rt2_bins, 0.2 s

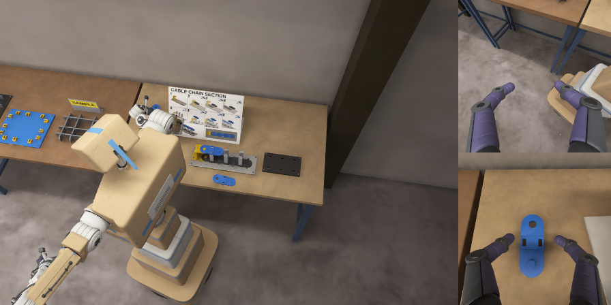R 352 -594 44, 11 -63 -77, -99 -17 0, 68, tips 0 -43 145, 0 42 146. L 279 362 190, 48 -49 -72, -72 -70 0, 68, tips 0 43 146, 0 -42 147. Base. Camera -652 439 1895, 22 -45 -87, -91 -42 -1

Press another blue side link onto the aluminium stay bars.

0 128 128 127 128 128 128 116 128 128 128 128 128 128 128 128 128 128 128 128 116 128 128 128 128 128 128 128 128 128
